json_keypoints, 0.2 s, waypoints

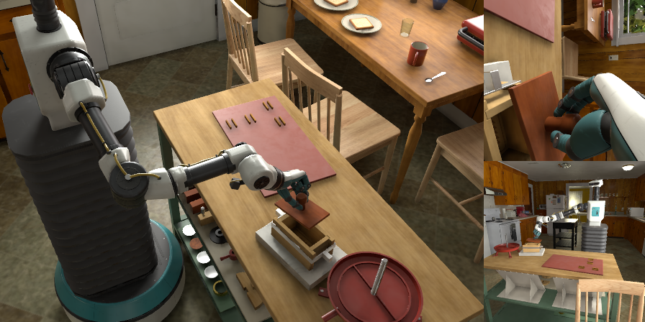R 497 -601 178, 38 -46 -80, 75 66 -3, 16, tips 15 30 124, 24 60 125, 6 61 125, -10 42 56, -22 42 51. Base. Camera -68 -1368 1244, 32 65 -69, 90 -44 1
{"arm": {"points": [451.7, -545.8, 274.7, 483.5, -613.1, 178.9, 510.2, -589.5, 177.8], "thumb": [14.7, 29.9, 124.0], "index": [23.5, 60.5, 125.4], "middle": [6.2, 60.6, 125.2], "ring": [-10.1, 42.2, 56.3], "little": [-21.9, 41.8, 51.2]}, "base": [0.0, 0.0, 0.000]}

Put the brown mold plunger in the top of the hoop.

{"arm": {"points": [443.6, -575.9, 264.3, 482.6, -638.2, 168.9, 497.9, -624.4, 168.3], "thumb": [16.2, 43.3, 120.3], "index": [22.5, 52.8, 123.1], "middle": [6.3, 55.1, 122.1], "ring": [-10.6, 41.6, 56.7], "little": [-21.4, 41.4, 51.2]}, "base": [0.0, 0.1, -0.001]}
